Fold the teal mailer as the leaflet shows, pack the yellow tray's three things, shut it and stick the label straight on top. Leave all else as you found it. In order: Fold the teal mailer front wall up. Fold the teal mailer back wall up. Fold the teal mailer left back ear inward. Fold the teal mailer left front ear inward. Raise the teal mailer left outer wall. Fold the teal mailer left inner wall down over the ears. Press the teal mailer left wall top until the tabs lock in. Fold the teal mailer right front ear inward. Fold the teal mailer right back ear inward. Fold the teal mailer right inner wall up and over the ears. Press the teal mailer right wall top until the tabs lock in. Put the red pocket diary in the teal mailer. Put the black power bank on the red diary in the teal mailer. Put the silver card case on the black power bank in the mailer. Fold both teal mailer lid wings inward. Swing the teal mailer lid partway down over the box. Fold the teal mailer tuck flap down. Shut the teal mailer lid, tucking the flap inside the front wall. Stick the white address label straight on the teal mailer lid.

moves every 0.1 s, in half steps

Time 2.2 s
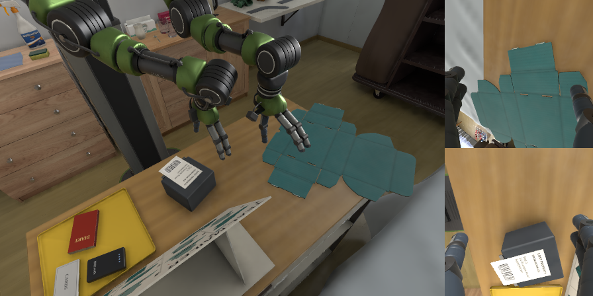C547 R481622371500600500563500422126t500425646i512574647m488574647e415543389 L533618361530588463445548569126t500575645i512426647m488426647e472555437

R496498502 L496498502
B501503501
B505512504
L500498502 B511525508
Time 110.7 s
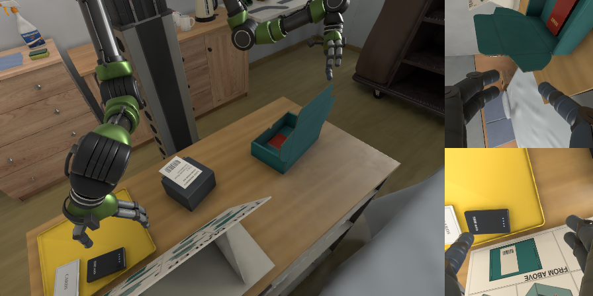C547 R426627302501600501592499538115t500433646i512565647m488565647e419590391 L584601426479538410515592536048t500533646i512468647m488468646e518594499

R405562432498508502500
R418578443498508500500
R445564464
R471536482
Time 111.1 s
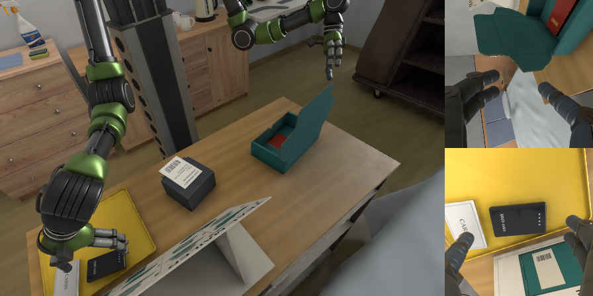C547 R414639293501600500594499534115t500433646i512565647m488565647e415587385 L584601426479538410515592536048t500533646i512468647m488468646e518594499

hold
hold
hold
hold
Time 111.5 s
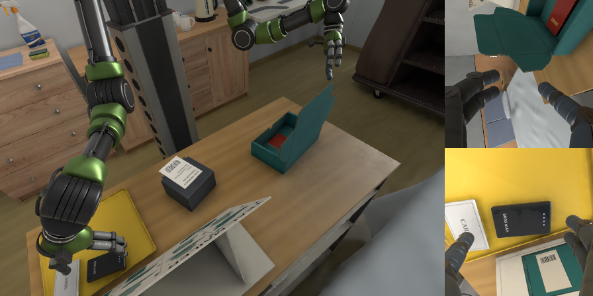C547 R413639293501600500594499534115t500433646i512565647m488565647e415587384 L584601426479538410515592536048t500533646i512468647m488468646e517594499

hold
hold
R502498504
hold
hold
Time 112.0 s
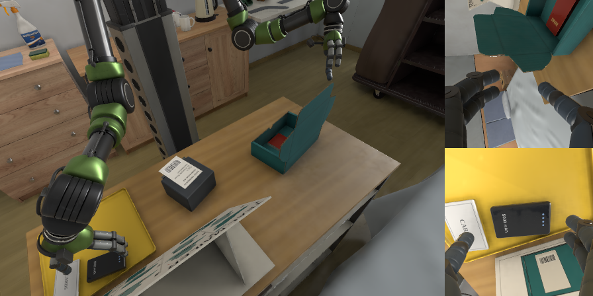C547 R413639293501600500594499534115t500433646i512565647m488565647e415587385 L584601426479538410515592536048t500533646i512468647m488468646e517594499

hold
hold
R504522504t500505500i500496500m500496500
R508546507
R509558509i500496500m500496500
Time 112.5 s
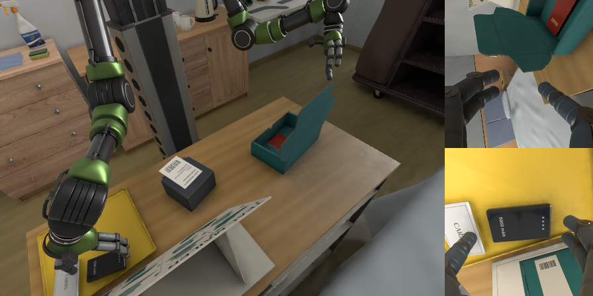C547 R414644293501600500594499534107t500438646i512562647m488562647e415587385 L584601426479538410515592536048t500533646i512468647m488468646e518594499

R506552506i500499500m500499500
R502534504500500500500t500507501i500494501m500495501
Rt500503500i500498500m500499500
Rt500510502i500493501m500493501
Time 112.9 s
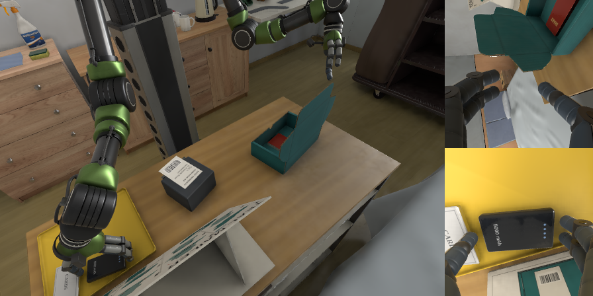C547 R415648294499600499594501534103t500438645i512558647m488559647e416587385 L584601426479538410515592536048t500533646i512468647m488468646e518594499

Rt500517502i500490501m500489501
Rt500501500i500502499m500501499
hold
Rt500494499m500507498
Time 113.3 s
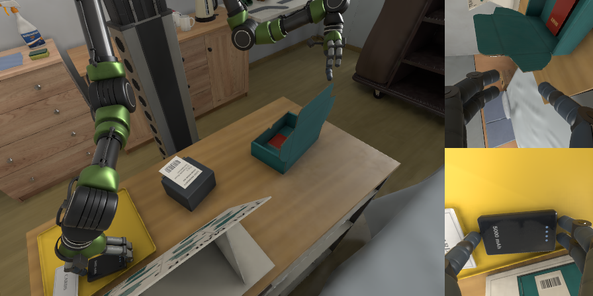C547 R415650294499600500594501534097t500442646i512556647m488556647e416587385 L584601426479538410515592536048t500533646i512468647m488468646e518594499

Ri500504499m500505499
Rt500502500i500499500m500499500
Rt500505500i500495500m500494500
Rt500505500m500494500
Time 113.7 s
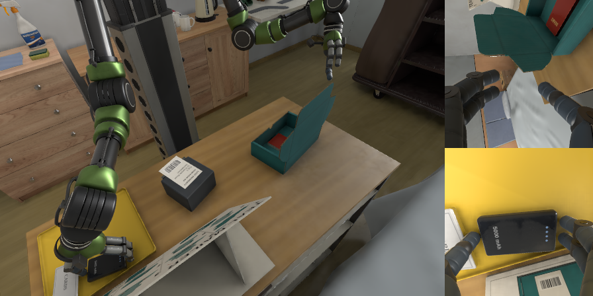C547 R415650294501600500594499535097t500443645i512557646m488556646e415588385 L584601426479538410515592536048t500533646i512468647m488468646e518594499

Rt500505500i500495500m500494500
Rt500505500i500495500m500494500
Rt500505500i500494500m500494500
Rt500501500i500499500m500498500
Rt500508501i500494501m500494501
Rt500515501i500490501m500489501
Rt500520500i500486501m500485501
Ri500486500m500485500
Ri500485500m500484500
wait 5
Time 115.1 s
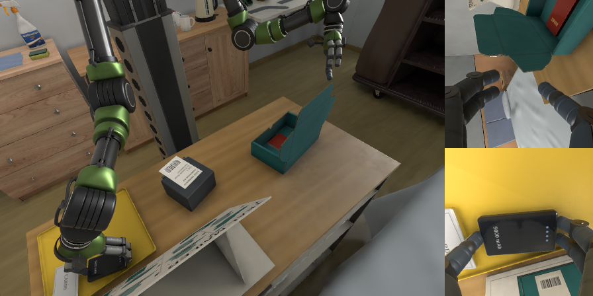C547 R415650294501600500594499534088t500447645i512552647m488552647e415587385 L584601426479538410515592536048t500533646i512468647m488468646e518594499

R500476502
R500444502
R507416509500498500500
R521400518500496500500
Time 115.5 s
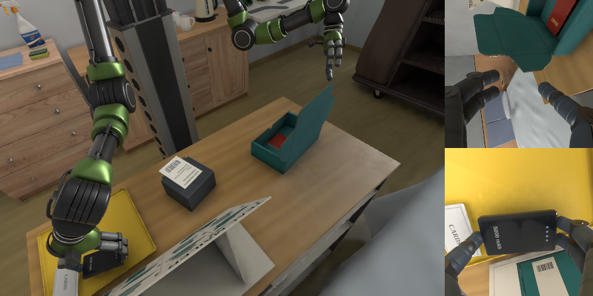C547 R415641294501600500594499535088t500447645i512552647m488552647e415588385 L584601426479538410515592536048t500533646i512468647m488468646e518594499

R543402536500492500500
R566410549500488500500
R585432565500484500500
R598456576500482500500
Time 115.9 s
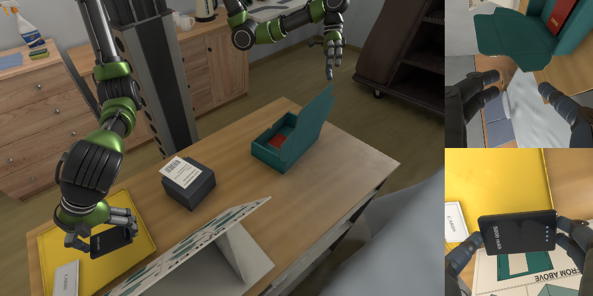C547 R426627302500600500591500541088t500447645i512552647m488552647e418590390 L584601426479538410515592536048t500533646i512468647m488468646e517594499

R608476583500482500500
R612488585502482500500
R613494587502482500500
R613496587502480500500
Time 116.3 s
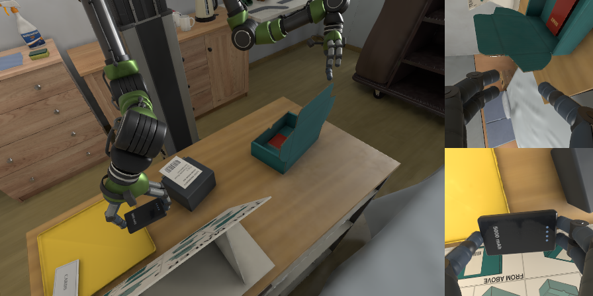C547 R445626316500600500586500551088t500447645i512552647m488552647e423593399 L584601426479538410515592536048t500533646i512468647m488468646e517594499

R613498587500480498500
R614496585500480498500
R611496587500480498500
R614494585500480500500
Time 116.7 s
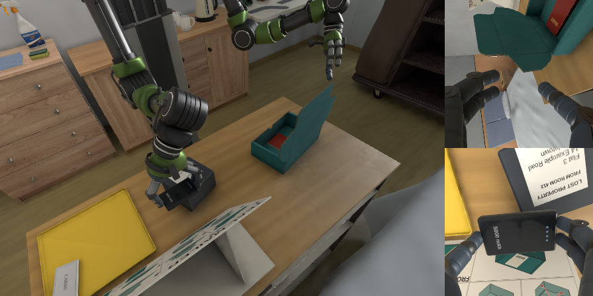C547 R462625328500600500581500559088t500447645i512552647m488552647e427595406 L584601426479538410515592536048t500533646i512468647m488468646e517594499

R611496587500480500500
R614496585500480498500
R611498587502480498500
R614498585502480498500
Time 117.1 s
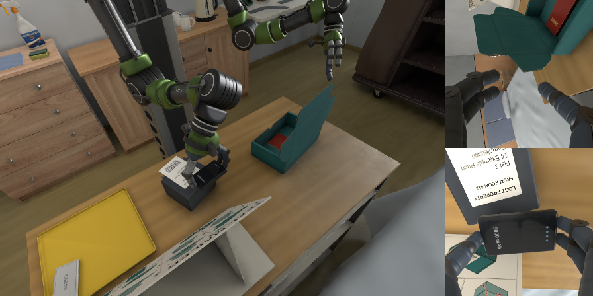C547 R483625344500600500572500569088t500447645i512552647m488552647e432595410 L584601426479538410515592536048t500533646i512468647m488468646e517594499

R611498587502480500500
R611500587500480498500
R611502587500480498500
R611502587500480498500
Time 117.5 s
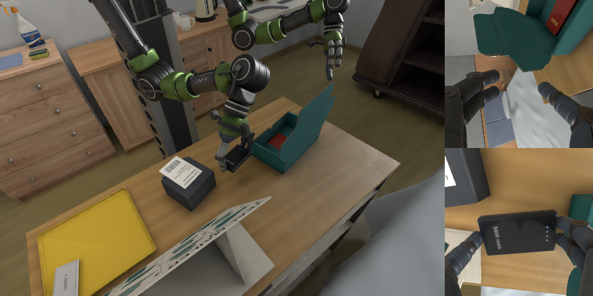C547 R502626359500600500564500577088t500447645i512552647m488552647e440593413 L584601426479538410515592536048t500533646i512468647m488468646e517594499

R611504587502478500500
R611504587502478500500
R610506587500478498500
R610506587500478498500
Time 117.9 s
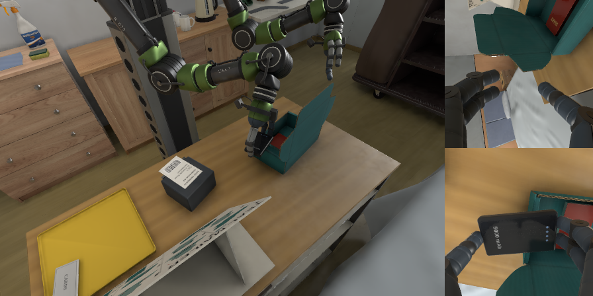C547 R521627373500600500554500584088t500447645i512552647m488552647e450589416 L585601426479538410515592536048t500533646i512468647m488468646e517594499

R610506587500478498500
R608506587500480498500
R598512578500484498500
R583522565
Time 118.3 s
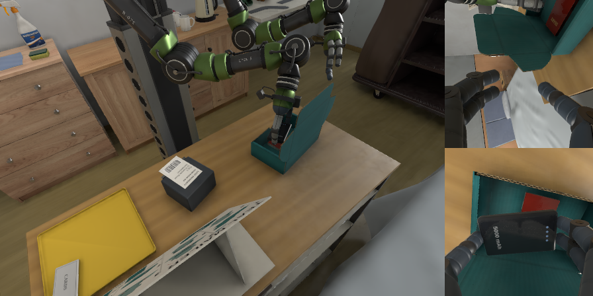C547 R539629387500600500544501590088t500447645i512552647m488552647e461583421 L585601426479538410515592536048t500533646i512468647m488468646e517594499

R557522545502494498500
R530514524
hold
hold
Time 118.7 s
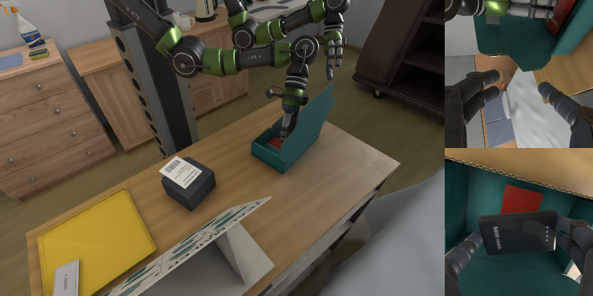C547 R545632391500600500543500591088t500447645i512552647m488552647e467579422 L585601426479538410515592536048t500533646i512468647m488468646e517594499

hold
hold
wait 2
R494496498
hold
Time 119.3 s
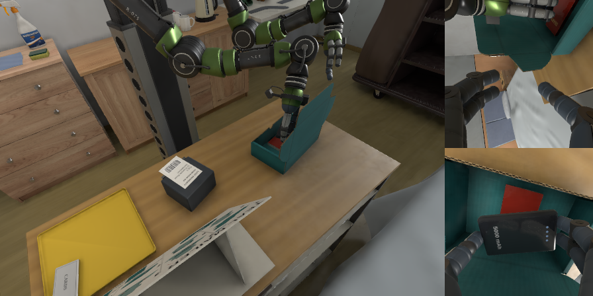C547 R545632391500600500542499591088t500447645i512552647m488552647e467579422 L585601426479538410515592536048t500533646i512468647m488468646e517594499

hold
R496498500
hold
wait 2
R502518496
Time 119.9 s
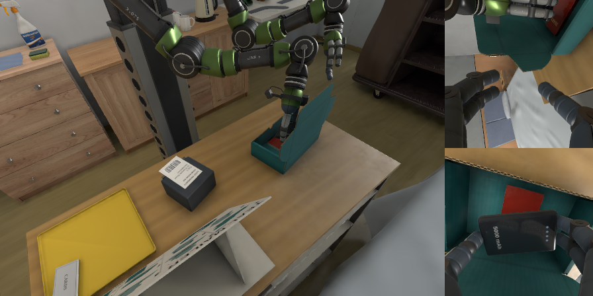C547 R545632391500600500543499591088t500447645i512552647m488552647e466579422 L585601426479538410515592536048t500533646i512468647m488468646e517594499

R505540492
R505560492
R502566494
R500558498
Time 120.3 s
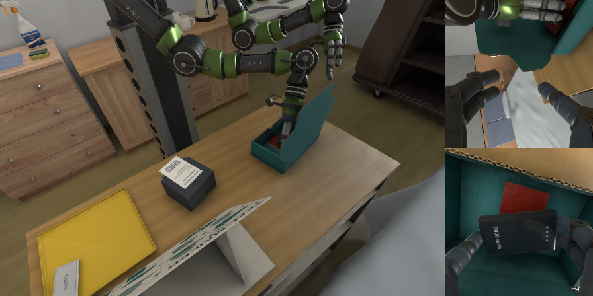C547 R546640390500600501543499591088t500447645i512552647m488552647e468578421 L585601426479538410515592536048t500533646i512468647m488468646e517594499

R498544500
R496526500
hold
hold
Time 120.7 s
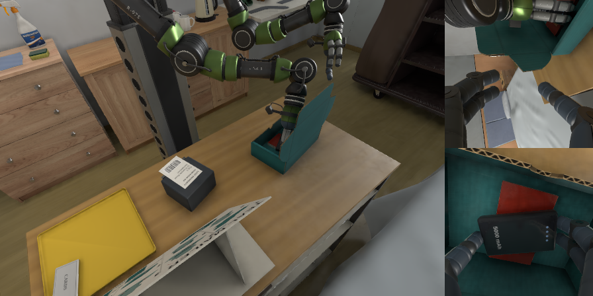C547 R546646390500600501543499591088t500447645i512552647m488552647e469577421 L585601426479538410515592536048t500533646i512468647m488468646e517594499

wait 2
Rt500509500i500493500m500492500
Rt500501500i500500501m500500501
Rt500499500i500502500m500502500
Rt500497500i500503500m500503500
Rt500496500i500503500m500503500
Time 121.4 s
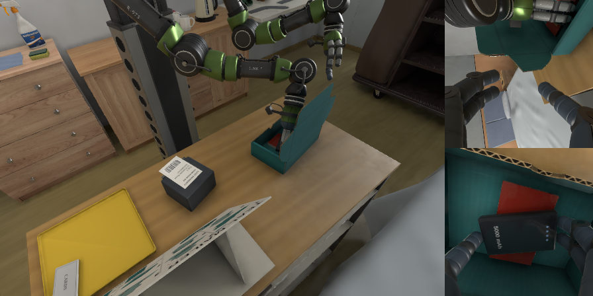C547 R546646389501600500543499591093t500445645i512555647m488555647e469577421 L585601426479538410515592536048t500533646i512468647m488468646e517594499

Rt500493500i500506500m500506500
Ri500504500m500505500
Rt500497500m500503500
Rt500499500
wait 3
R496476504
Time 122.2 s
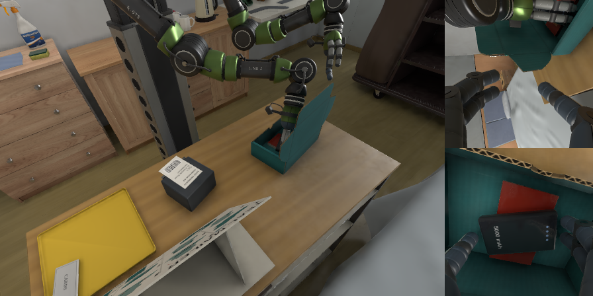C547 R546646389500600500543499591104t500439645i512559647m488560647e469577421 L585601426479538410515592536048t500533646i512468647m488468646e517594499

R491438507
R480408504
R466400497500502500500
R443418479500506500500
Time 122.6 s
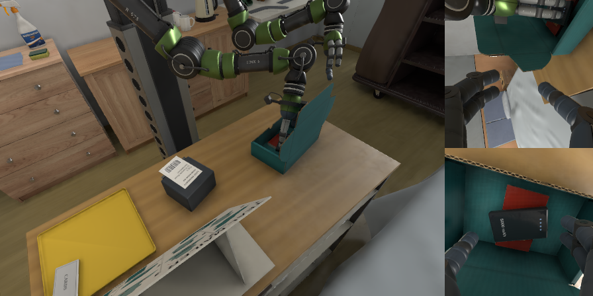C547 R543635390501600500543499590104t500439645i512559647m488560647e465580422 L585601426479538410515592536048t500533646i512468647m488468646e517594499

R421444458500510502500
R403468436500514502500
R392482425500516502500
R386488421500516500500
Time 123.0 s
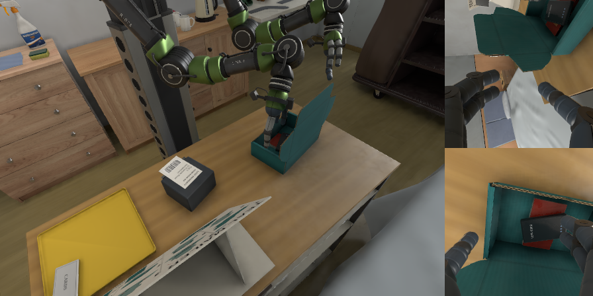C547 R530627381501600500549500587104t500439645i512559647m488560647e456586419 L584601426479538410515592536048t500533646i512468647m488468646e517594499

R382490418500516500500
R380490418500516500500
R380492418500516502500
R382494420500516502500
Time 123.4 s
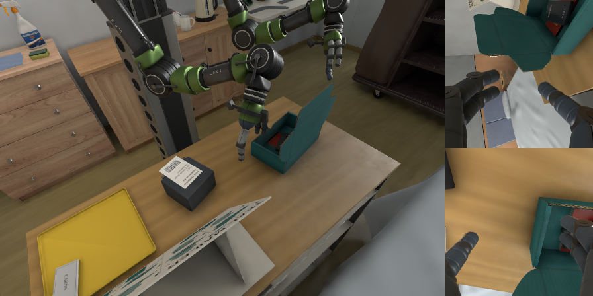C547 R510626368501600501556499583104t500439645i512559647m488560647e443592416 L584601426479538410515592536048t500533646i512468647m488468646e517594499

R382494420500516502500
R382494420498516500500
R382496420498516500500
R380498420498516500500
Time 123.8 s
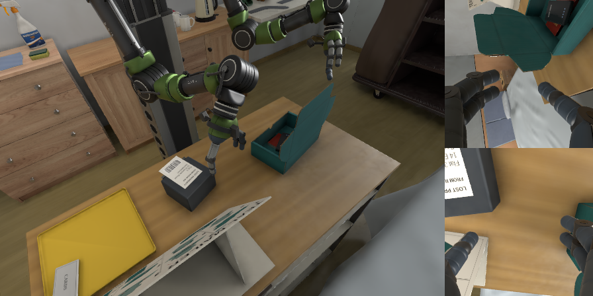C547 R494625356501600500563499578104t500439645i512559647m488560647e434595414 L584601426479538410515592536048t500533646i512468647m488468646e518594499

R380498420500518502500
R380498422500518502500
R382500422500516502500
R382500422498516500500
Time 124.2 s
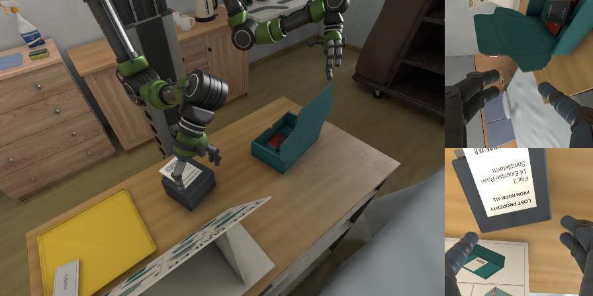C547 R472625341501600501571499570104t500439645i512559647m488560647e427597412 L584601426479538410515592536048t500533646i512468647m488468646e518594499

R380500422498516500500
R380500422498516500500
R380502424500516502500
R380502422500518502500
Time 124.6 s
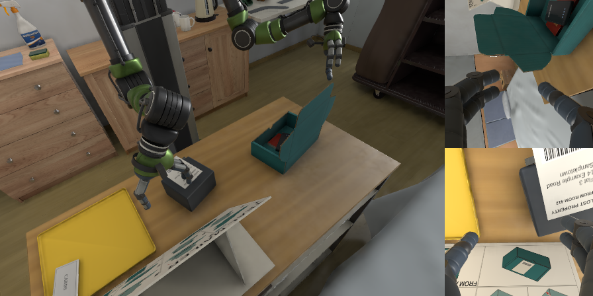C547 R452625328501600500577499564104t500439645i512559647m488560647e422597409 L584601426479538410515592536048t500533646i512468647m488468646e518594499

R382500422500518502500
R382500422498516500500
R382500424498516500500
R380500424498516500500
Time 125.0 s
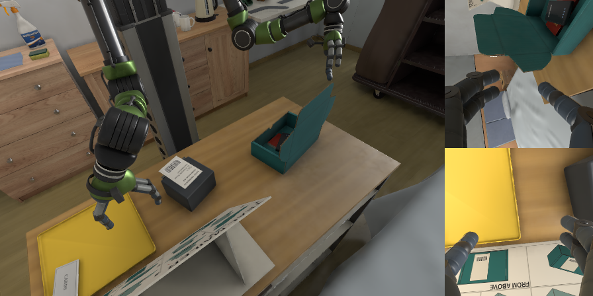C547 R433626315501600501583499556104t500439645i512559647m488560647e418595402 L584601426479538410515592536048t500533646i512468647m488468646e518594499

R380500424500516502500
R380500422500516502500
R382502424500516502500
R385510427498516502500
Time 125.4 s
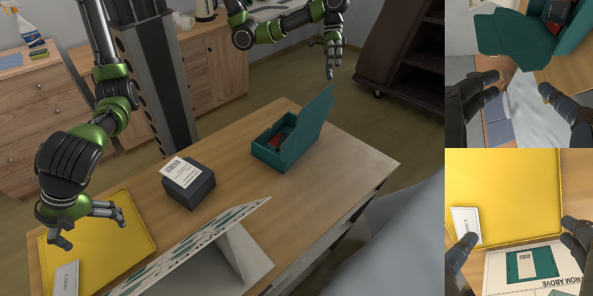C547 R413626302501600501588499548104t500439645i512559647m488560647e414592392 L584601426479538410515592536048t500533646i512468647m488468646e518594499

R391524431498516500500
R401548436498514500500
R410572443498512500500
R431572456498510502500
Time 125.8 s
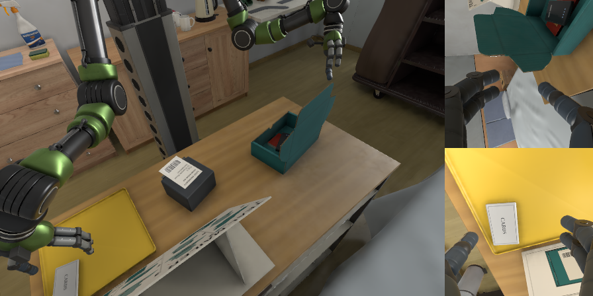C547 R396633290501600501592499540104t500439645i512559647m488560647e408587383 L584601426479538410515592536048t500533646i512468647m488468646e518594499

R458550477
hold
hold
hold
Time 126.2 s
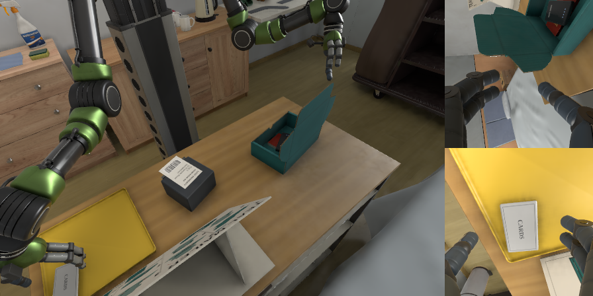C547 R390639287500600500593500538104t500439645i512559647m488560647e407585380 L584601426479538410515592536048t500533646i512468647m488468646e518594499

hold
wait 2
R502498502
hold
hold
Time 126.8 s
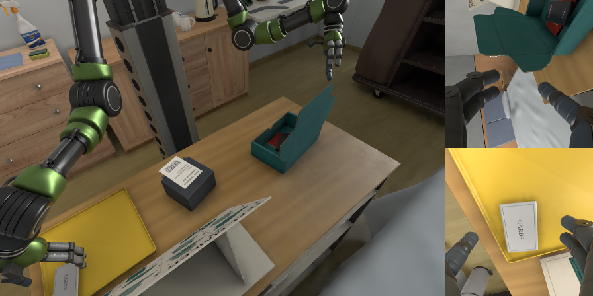C547 R391640287500600500593500538104t500439645i512559647m488560647e407585380 L584601426479538410515592536048t500533646i512468647m488468646e518594499

hold
R502500502t500504500i500497500m500497500
R502502502t500512500i500489500m500489500
R502504502t500512500i500489500m500489500
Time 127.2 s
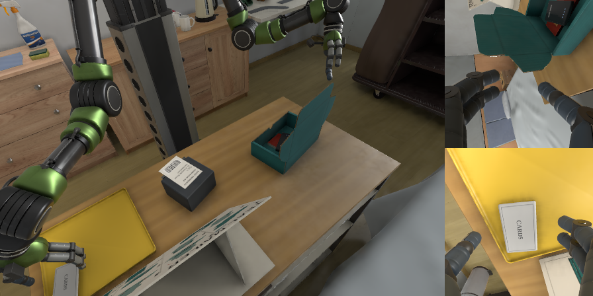C547 R391640287500600500593500538096t500443645i512556647m488557647e407585380 L584601426479538410515592536048t500533646i512468647m488468646e518594499

R500506504t500512500i500489500m500489500
R500506504t500501500i500500499m500500499
R500506504500498500500t500505500i500496500m500496500
R500504502
